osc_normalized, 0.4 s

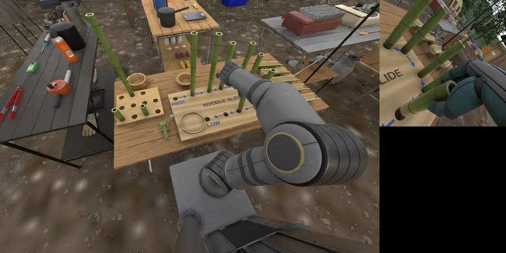R 350 -235 168, 1 -22 -98, 23 -95 21, 21, tips 13 22 104, 18 55 105, 3 56 105. Base. Head -17 59. Camera 4 138 593, 50 -15 -85, -29 -96 0

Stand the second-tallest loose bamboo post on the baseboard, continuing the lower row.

[0.002, 0.004, -0.009, 0.003, 0.002, -0.004, 0.84, 0.000, 0.000, 0.000, 0.000, 0.000, 0.000, 0.000, 0.000, 0.000, 0.000, 0.000, 0.000, 0.000, 0.000]
